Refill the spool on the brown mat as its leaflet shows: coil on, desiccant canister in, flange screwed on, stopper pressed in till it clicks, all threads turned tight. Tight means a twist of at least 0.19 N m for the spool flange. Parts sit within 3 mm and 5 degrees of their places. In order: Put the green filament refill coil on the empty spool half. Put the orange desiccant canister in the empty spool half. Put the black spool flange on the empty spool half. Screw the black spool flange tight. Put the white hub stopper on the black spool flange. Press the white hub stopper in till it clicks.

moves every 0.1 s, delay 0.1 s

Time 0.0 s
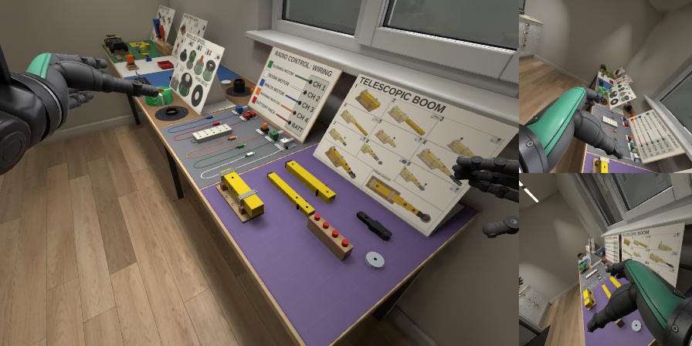C540 R576560315408530526523486596097t515488623i521606624m504606625r487607622l472604602e588603217 L449534344550530581583510445096t515512623i521394624m504394625r487393622l472396602e410591257

hold
B502502499
B506508497
B511516495
B517525492
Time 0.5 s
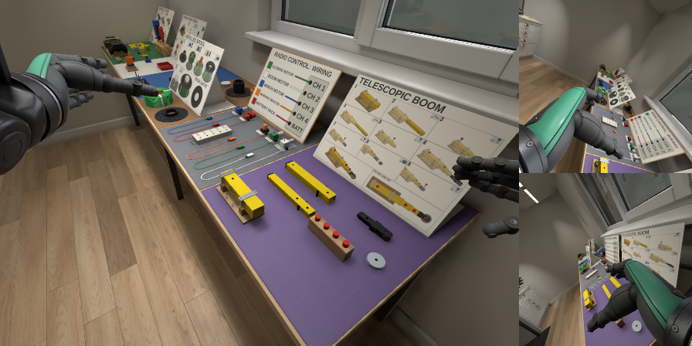C539 R576560315408530526523485596097t515488623i521606624m504606625r487607622l472604602e588603218 L449533344550531581583510445096t515512623i521394624m504394625r487393622l472396602e410591257

B523533489
B528539487
B532544485
B536550483
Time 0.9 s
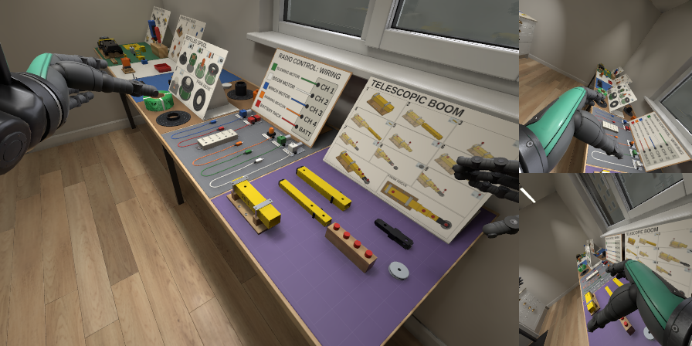C540 R576560315408530526523485596097t515488623i521606624m504606625r487607622l472604602e591603217 L449534344550530581583510446096t515512623i521394624m504394625r487393622l472396602e412591255

B538554482
B540556482
B541557481
B542558480
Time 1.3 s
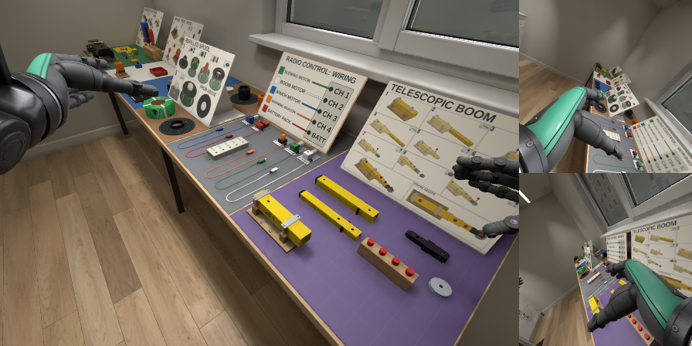C540 R576560315408530526523485596097t515488623i521606624m504606625r487607622l472604602e592603216 L449534344550530581583510446096t515512623i521394624m504394625r487393622l472396602e413591255

B541557481
B539554482
B536550483
B532545485
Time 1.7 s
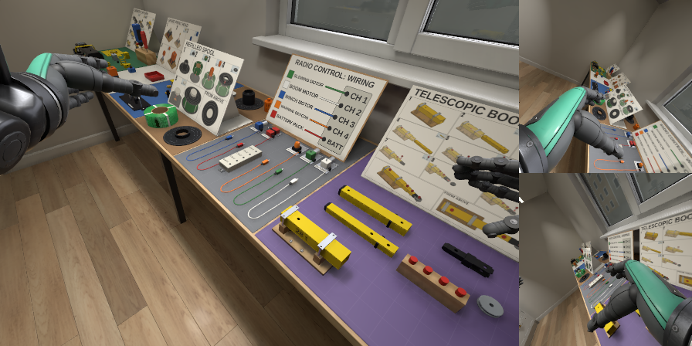C540 R576560315408530526523486596097t515488623i521606624m504606625r487607622l472604602e592603216 L449534344550531581583509445096t515512623i521394624m504394625r487393622l472396602e413591254

R502500499 B528540487
B523533489
B518525492
B512517495
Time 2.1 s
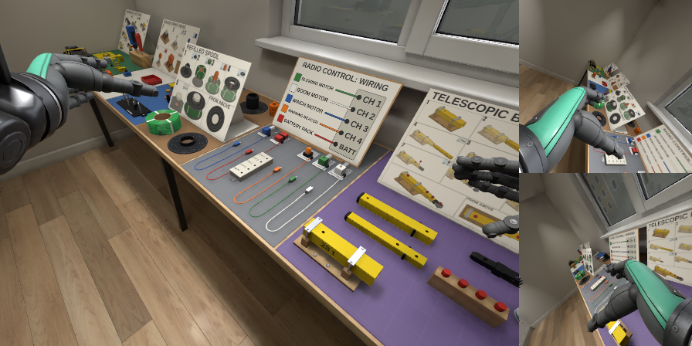C540 R576560315408530526523486596097t515488623i521606624m504606625r487607622l472604602e591603216 L449534344550531581583509445096t515512623i521394624m504394625r487393622l472396602e412591255

B506509497
B503503499
B503502500
B507504499
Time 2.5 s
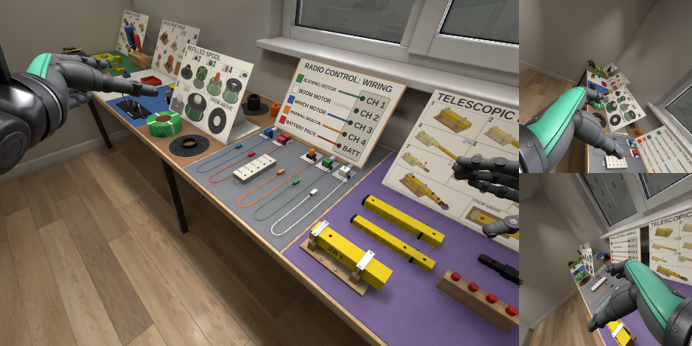C540 R576560315408530526523485596097t515488623i521606624m504606625r487607622l472604602e588603217 L449534344550530581583510445096t515512623i521394624m504394625r487393622l472396602e410591257

B510507498
B514509498
B517511498
B520513497
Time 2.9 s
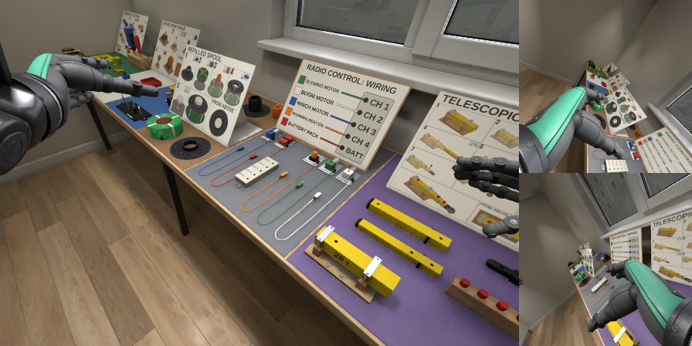C540 R576560315408530526523485596097t515488623i521606624m504606625r487607622l472604602e589603217 L449534344550531581583509445096t515512623i521394624m504394625r487393622l472396602e411591256

B523516497
B526518497
B529519496
B532521495
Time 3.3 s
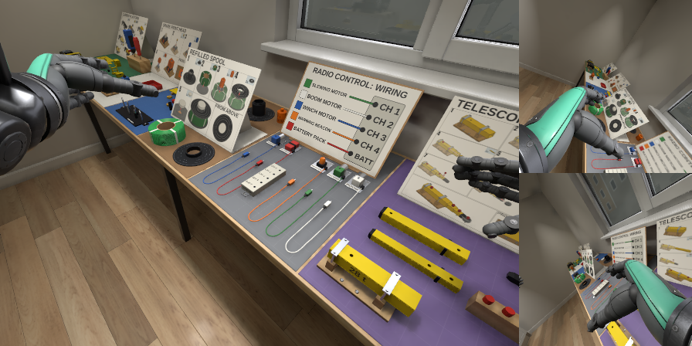C540 R576560315408530526523485596097t515488623i521606624m504606625r487607622l472604602e589603216 L449534344550530581583510445096t515512623i521394624m504394625r487393622l472396602e411591256

B535523495
B537525495
B539526495
B541527495
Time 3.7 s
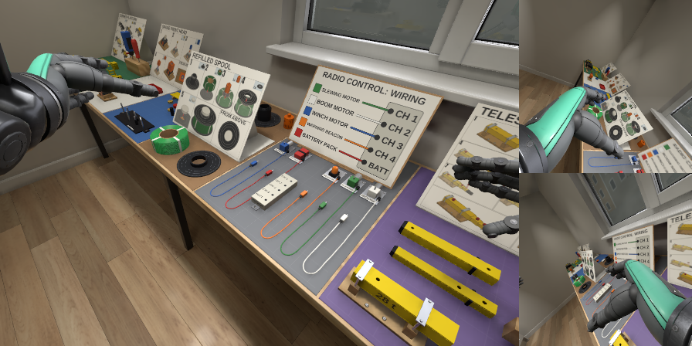C540 R576560315408530526523486596097t515488623i521606624m504606625r487607622l472604602e590603216 L449534344550531581583510445096t515512623i521394624m504394625r487393622l472396602e411591255

B543529495
B545530494
B546530493
B547531494
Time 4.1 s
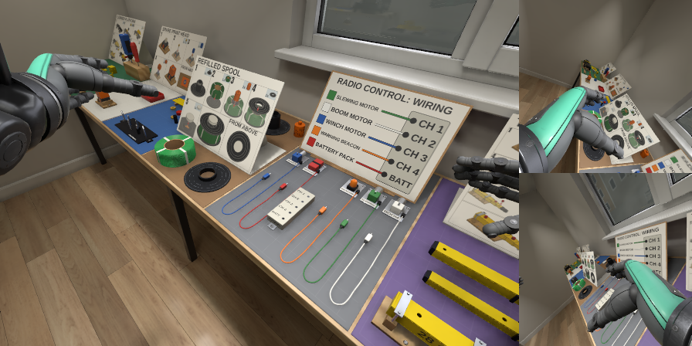C540 R576560315408530526523485596097t515488623i521606624m504606625r487607622l472604602e590603215 L449534344550530581583510445096t515512623i521394624m504394625r487393622l472396602e412591254

B547532494
B548532494
B549532493
B549532493
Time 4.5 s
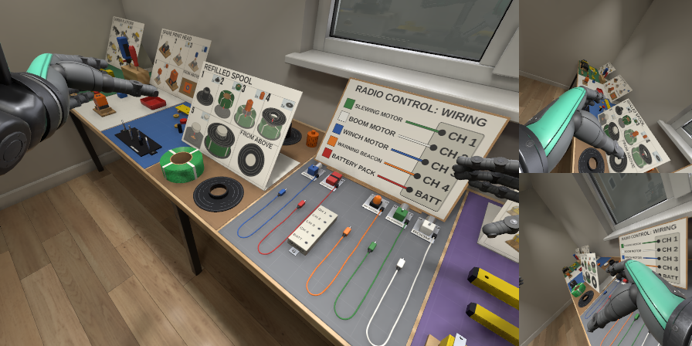C540 R576560315408530526523485596097t515488623i521606624m504606625r487607622l472604602e590603215 L449534344550530581583510445096t515512623i521394624m504394625r487393622l472396602e412591254

B548532493
B548532494
B548532494
B547531494
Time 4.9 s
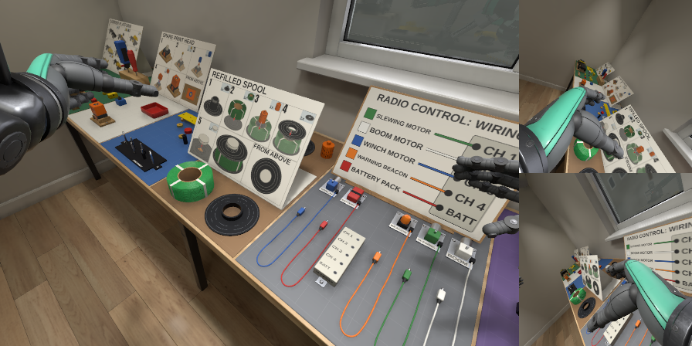C540 R576560315408530526523485596097t515488623i521606624m504606625r487607622l472604602e590603215 L449534344550531581583510445096t515512623i521394624m504394625r487393622l472396602e412591254

B545530494
B544529494
B543529494
B541528494
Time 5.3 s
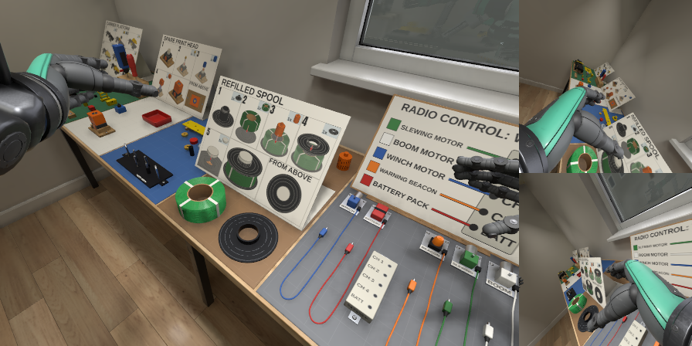C540 R576560315408530526523486596097t515488623i521606624m504606625r487607622l472604602e590603215 L449534344550531581583509445096t515512623i521394624m504394625r487393622l472396602e412591254

B538526495
L500499499 B536524495
B534522495
B532521496
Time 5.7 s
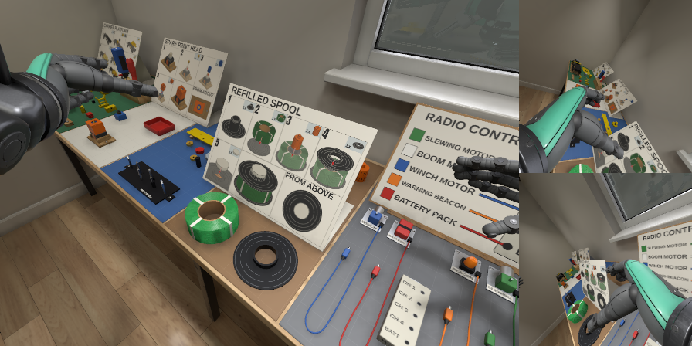C540 R576560315408530526523486596097t515488623i521606624m504606625r487607622l472604602e590603216 L449534344550531581583509445096t515512623i521394624m504394625r487393622l472396602e412591255

B529519497
B526518497
B523515497
B520513497
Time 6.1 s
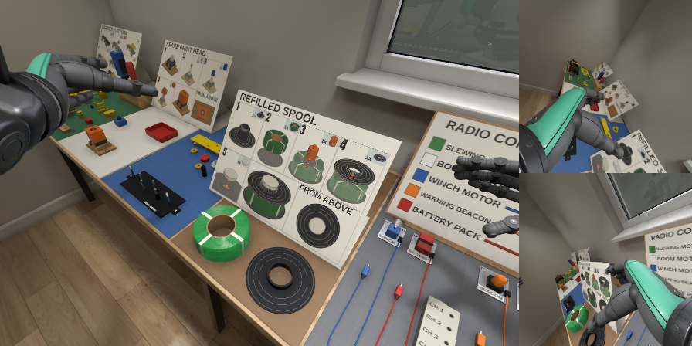C540 R576560315408530526523486596097t515488623i521606624m504606625r487607622l472604602e590603216 L449534344550531581583509445096t515512623i521394624m504394625r487393622l472396602e411591255

B516511497
B513509498
B510507499
B507505499
